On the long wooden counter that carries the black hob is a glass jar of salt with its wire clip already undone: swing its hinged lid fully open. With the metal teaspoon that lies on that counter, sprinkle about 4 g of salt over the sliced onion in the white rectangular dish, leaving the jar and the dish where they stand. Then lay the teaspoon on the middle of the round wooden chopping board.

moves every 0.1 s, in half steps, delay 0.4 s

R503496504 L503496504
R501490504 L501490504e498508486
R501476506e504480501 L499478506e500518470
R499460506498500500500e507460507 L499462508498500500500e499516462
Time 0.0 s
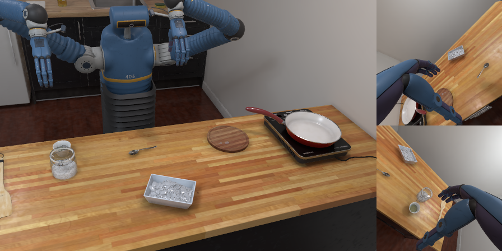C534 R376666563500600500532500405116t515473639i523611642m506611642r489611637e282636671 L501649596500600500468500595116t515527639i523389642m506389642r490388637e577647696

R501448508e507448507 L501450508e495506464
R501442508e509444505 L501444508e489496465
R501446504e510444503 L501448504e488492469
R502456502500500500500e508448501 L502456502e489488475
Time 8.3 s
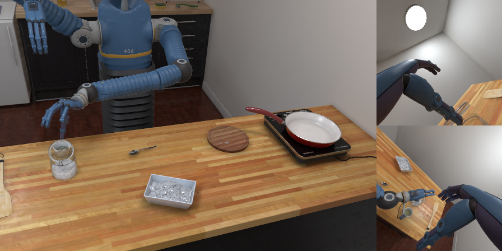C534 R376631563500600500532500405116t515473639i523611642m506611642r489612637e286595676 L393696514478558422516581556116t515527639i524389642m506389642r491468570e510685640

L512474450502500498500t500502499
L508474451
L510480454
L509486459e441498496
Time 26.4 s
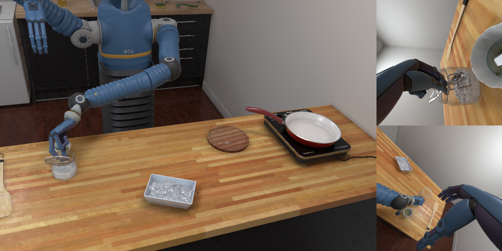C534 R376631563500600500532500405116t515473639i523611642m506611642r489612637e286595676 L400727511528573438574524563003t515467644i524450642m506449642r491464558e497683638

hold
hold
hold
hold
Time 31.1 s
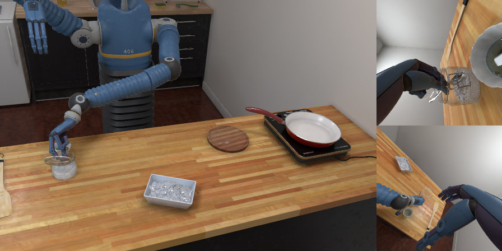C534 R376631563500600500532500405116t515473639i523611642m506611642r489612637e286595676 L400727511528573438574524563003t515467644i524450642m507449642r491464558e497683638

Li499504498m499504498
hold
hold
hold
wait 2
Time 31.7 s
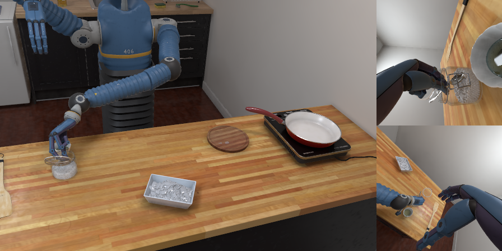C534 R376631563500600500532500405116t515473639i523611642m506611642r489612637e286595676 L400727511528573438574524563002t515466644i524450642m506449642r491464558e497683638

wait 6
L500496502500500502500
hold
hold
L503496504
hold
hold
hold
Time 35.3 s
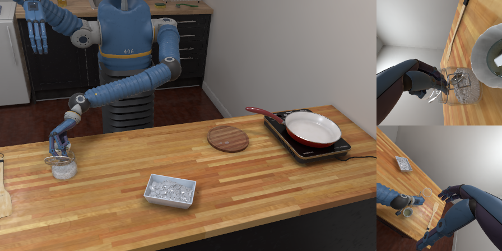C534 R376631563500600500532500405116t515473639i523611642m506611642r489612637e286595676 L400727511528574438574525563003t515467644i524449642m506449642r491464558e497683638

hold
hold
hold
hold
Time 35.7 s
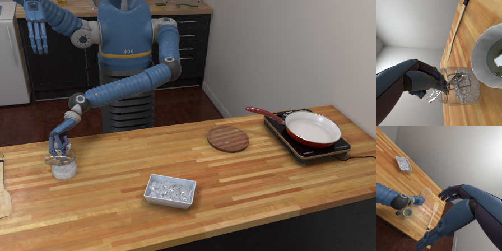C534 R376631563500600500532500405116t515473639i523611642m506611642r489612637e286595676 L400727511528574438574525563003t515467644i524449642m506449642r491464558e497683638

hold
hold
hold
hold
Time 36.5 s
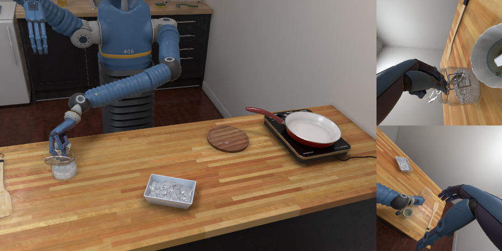C534 R376631563500600500532500405116t515473639i523611642m506611642r489612637e286595676 L400727511528574438574525563003t515467644i524449642m506449642r491464558e497683638

hold
Li499503499
hold
hold
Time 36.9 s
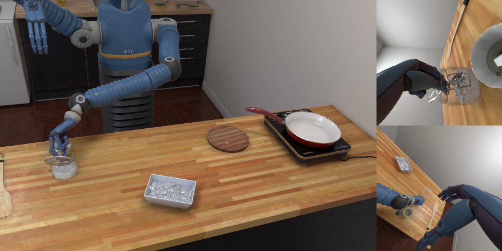C534 R376631563500600500532500405116t515473639i523611642m506611642r489612637e286595676 L400727511528574438574525563003t515467644i524449642m506449642r491464558e497683638

hold
hold
hold
hold
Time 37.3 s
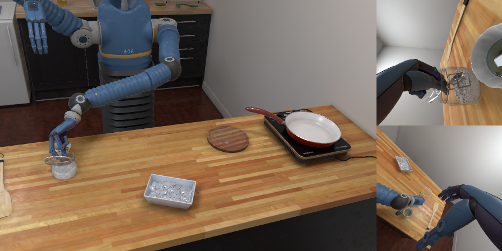C534 R376631563500600500532500405116t515473639i523611642m506611642r489612637e286595676 L400727511528574438574525563003t515467644i524449642m506449642r491464558e497683638

hold
Lt500496500i500503499m500502499
Lt500499500i500501500m500501500
Lt500501500i500499500m500499500
hold
Lt500501500i500499500m500499500
Lt500501500i500499500m500499500
Lt500504501i500496500m500496500
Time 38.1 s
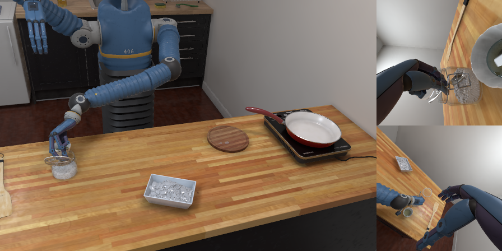C534 R376631563500600500532500405116t515473639i523611642m506611642r489612637e286595676 L400727511528574438574525563005t515468644i524448643m506448642r491464558e497683638

hold
Lt500503500m500498500r500502504
Lr500502506
Lr500502507
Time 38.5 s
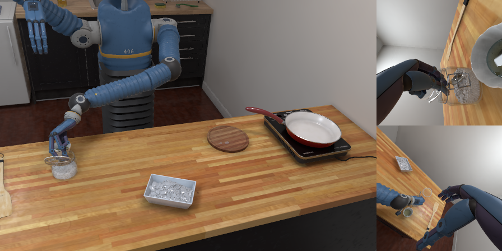C534 R376631563500600500532500405116t515473639i523611642m506611642r489612637e286595676 L400727511528574439574525563009t515470644i524446643m506446642r491464558e497683638

Lr500501507
L501494504r500502506
L499492506
L495486507
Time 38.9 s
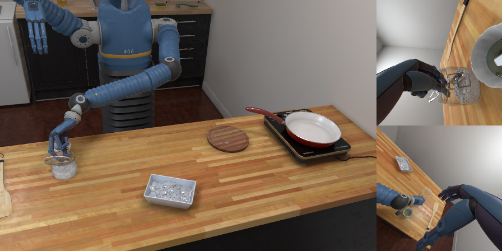C534 R376631563500600500532500405116t515473639i523611642m506611642r489612637e286595676 L400727511528574439574525563014t515473644i524444643m506444642r491467564e497683638

L493476509
L491460511t500501500
L495438509e484468498
L501428504501494510500e488468500
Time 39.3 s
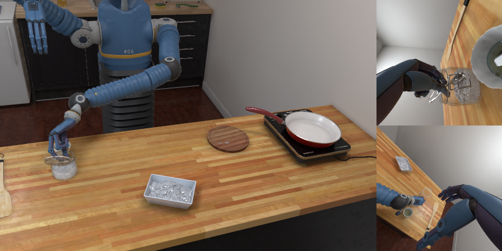C534 R376631563500600500532500405116t515473639i523611642m506611642r489612637e286595676 L399727511528574439574525563014t515473644i524444643m506444642r491469570e497683638

L512438502504482534500
L520460501508470558500
L528476498509462567500e520538501
L526486499509460569500e518526502
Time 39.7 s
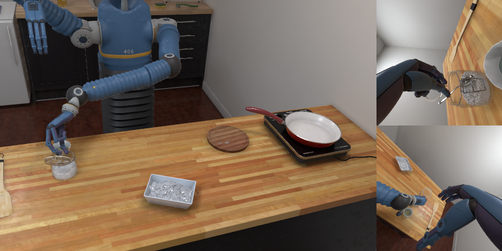C534 R376631563500600500532500405116t515473639i523611642m506611642r489612637e286594676 L398715513527575439572526564015t515473644i524444643m506444642r491469570e497676639

L524488501509460569500e521516503
L523492503509462569500e521510503
L523492503509462569500e519516504
L527496503509462569500e521518503
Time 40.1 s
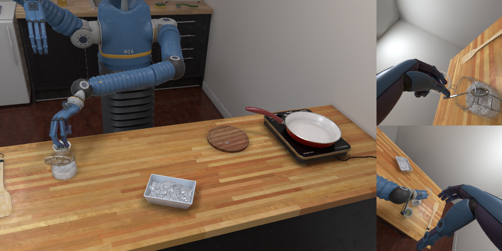C534 R376631563500600500532500405116t515473639i523611642m506611642r489612637e286595676 L401710512504586449536547581015t515473644i524444643m506444642r491469570e503682639

L525500503509462569500e519512504
L527500503509460569500e517516504
L521498505509460571500e513524504
L521504505509460569500e511522505
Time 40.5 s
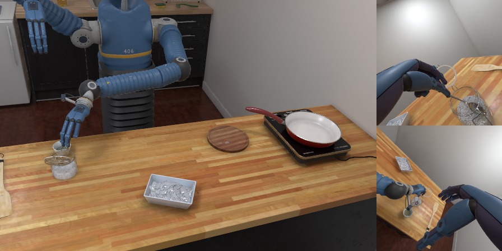C534 R376631563500600500532500405116t515473639i523611642m506611642r489612637e286594676 L404710513477584452492548587015t515474644i524444643m506444642r491469570e509683640

L521504505509462569500e506534503
L519506508509462569500e499562504
L519510508509462569500e493582507
L517510506509462569500e483586508
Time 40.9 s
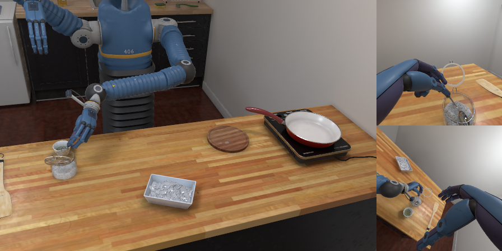C534 R376631563500600500532500405116t515473639i523611642m506611642r489612637e286595676 L408710513449566445443521579015t515474644i524444643m506444642r491469570e516688642

L517512506509460569500e481574509
L515510506509462567500e479562509
L511508507508468559500e477556507
L509508507507472550500e469564510
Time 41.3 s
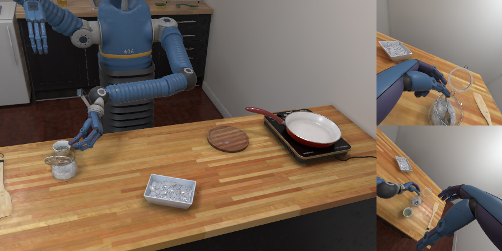C534 R376631563500600500532500405116t515473639i523611642m506611642r489612637e286595676 L411711513438541433422480560015t515474644i524444643m506444642r491469570e517702643

L505514505506476544500e446596517
L502524500505480536500e427614526
L501536496503484526500e425602528
L502530498500492514500e450560517
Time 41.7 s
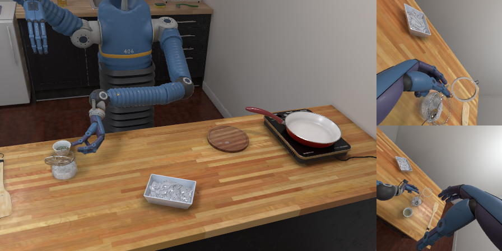C534 R376631563500600500532500405116t515473639i523611642m506611642r489612637e286595676 L414713513443519420427443538015t515474644i524444643m506444642r491469570e514715646

L500514500
L502502502
hold
L502496502500498500500
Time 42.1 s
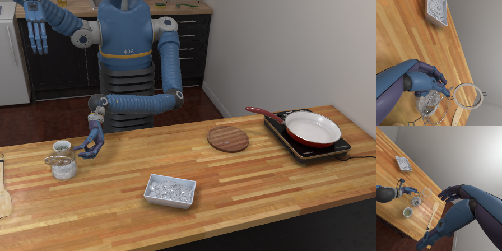C534 R376631563500600500532500405116t515473639i523611642m506611642r489612637e286595676 L414719512450511414437428529015t515474644i524444643m506444642r491469570e502735651

L500496502
L500496502500500500500
hold
hold
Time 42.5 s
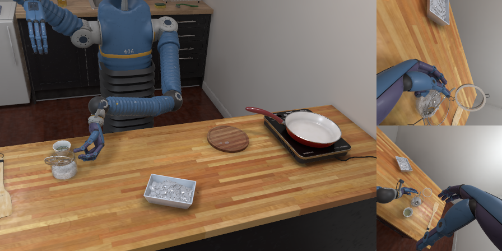C534 R376631563500600500532500405116t515473639i523611642m506611642r489612637e286595676 L415720512450510414437428529015t515474644i524444643m506444642r491469570e501736651

hold
hold
hold
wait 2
L500494500t500502500i500498500m500497500
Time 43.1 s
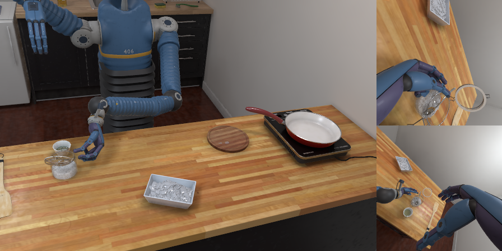C534 R376631563500600500532500405116t515473639i523611642m506611642r489612637e286595676 L415720511450510414437428528015t515474644i524444643m506444642r491469570e501736651

L499494494500502500500e495486493
L498496486498506498500t500502500m500498500e499478490
L497496480498506498500e496474488
L495496480500506498500e490472487
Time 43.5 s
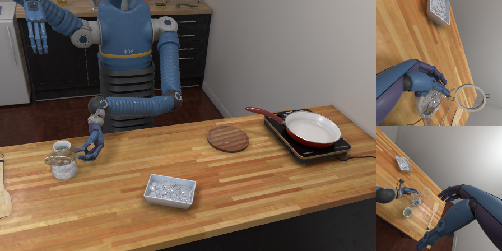C534 R376631563500600500532500405116t515473639i523611642m506611642r489612637e286595676 L414720511450510414437428528016t515474644i524443643m506443642r491469570e501735651

L493496481e488472487
L492496485e484476488
L490498489e481484492
L495496493e481488494
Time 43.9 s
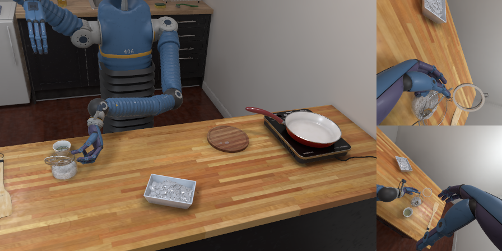C534 R376631563500600500532500405116t515473639i523611642m506611642r489612637e286595676 L413720507447510416437429531019t515476644i524442643m506441642r491469570e502731649

L497494496
hold
hold
hold
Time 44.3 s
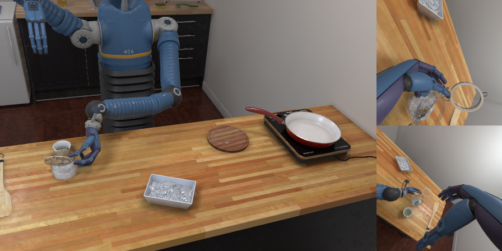C534 R376631563500600500532500405116t515473639i523611642m506611642r489612637e286595676 L411720504446510416437429532019t515476644i524442643m506441642r491469570e500727647

hold
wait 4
Lt500499500i500502500m500501500
Lt500496500i500505500m500504500
Lt500495500i500506500m500505500
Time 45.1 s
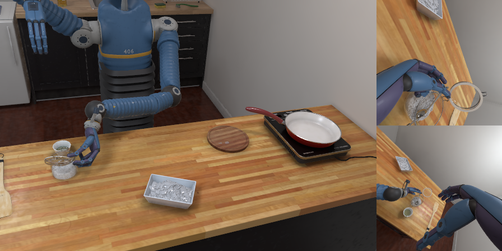C534 R376631563500600500532500405116t515473639i523611642m506611642r489612637e286595676 L411720503446510416437429532019t515476644i524442643m506441642r491469570e499726647

Lt500495499i500506499m500505500
Lt500496499i500506499m500505500
Lt500495500i500506500m500505500
Lt500495499i500505500m500505500
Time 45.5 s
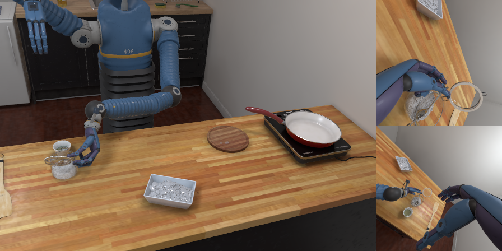C534 R376631563500600500532500405116t515473639i523611642m506611642r489612637e286595676 L411720503446510416437429532014t515473644i524445643m506444642r491469570e499726647

Lt500499500i499500500m500505500
Lt500497500i499502499m500501499
Lt500492500i498505498m500502498r500499498
Lt501486499i498508497m499504497r500500496
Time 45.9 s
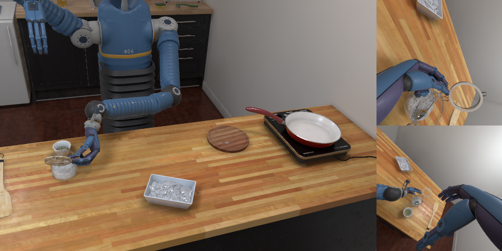C534 R376631563500600500532500405116t515473639i523611642m506611642r489612637e286595676 L411720503446510416437429532002t515468644i524452643m506450642r491469570e499726647

Lt501486499r500500496
Lr500499496
Lt502486499m500504498r500499496
hold
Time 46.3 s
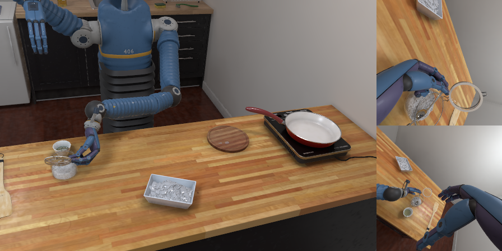C534 R376631563500600500532500405116t515473639i523611642m506611642r489612637e286595676 L411720503446510416437429532000t515467644i524453643m506452641r491468569e499726647

Li498508497r500499497
hold
Li498508496r500499497
hold
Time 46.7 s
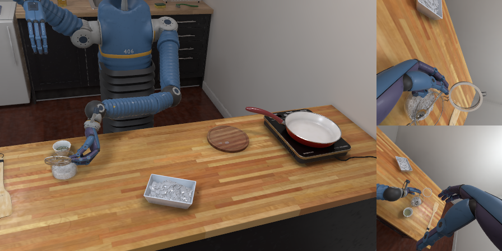C534 R376631563500600500532500405116t515473639i523611642m506611642r489612637e286595676 L411720503446510416437429532000t514466644i524453643m506453641r491467564e499726647

Lr500499498
hold
Lr500498499
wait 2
L502490502497500496500
L501482504495498493500
L501466506490494485500
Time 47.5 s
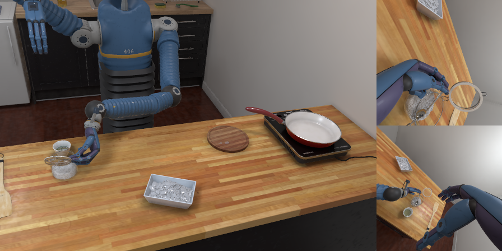C534 R376631563500600500532500405116t515473639i523611642m506611642r489612637e286595676 L411720503446510416437429532000t514466644i524454642m506453641r491464558e499726647

L499456506487492478500
L497456506482494472500
L497464506480498470500
L497474506480500470500
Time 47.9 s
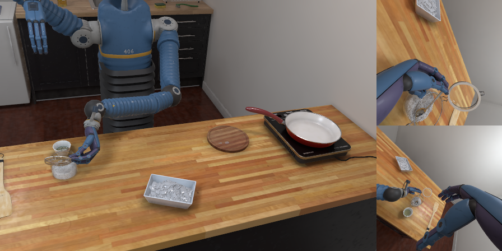C534 R376631563500600500532500405116t515473639i523611642m506611642r489612637e286595676 L411717504449510415432434533000t514466644i524454642m506452642r491464558e499725646

L495474507478500471500
L493478509478500471500
L493484509478500471500
L493498509483500478500
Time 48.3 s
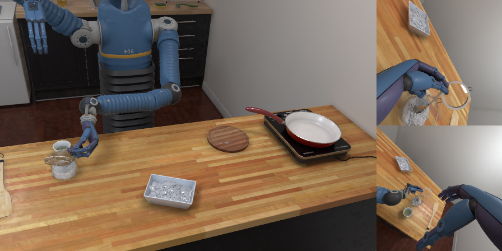C534 R376631563500600500532500405116t515473639i523611642m506611642r489612637e286595676 L411711504453509412421452538000t514465644i524454642m506452642r491464558e499722645

L493512511488500487500
L493522509496500497500
L495524507503500504500
L497522506510500513500
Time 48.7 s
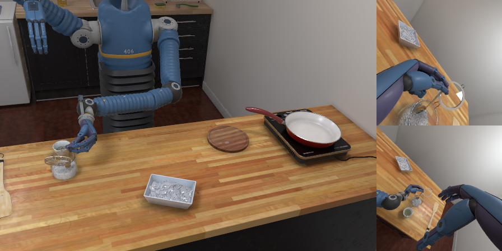C534 R376631563500600500532500405116t515473639i523611642m506611642r489612637e286595676 L409708505454505411413478544000t514465644i524454642m506452642r491464558e500719645

L501518504515500520500
L502514502517500524500
L504510501517500524500
L506508499517500524500
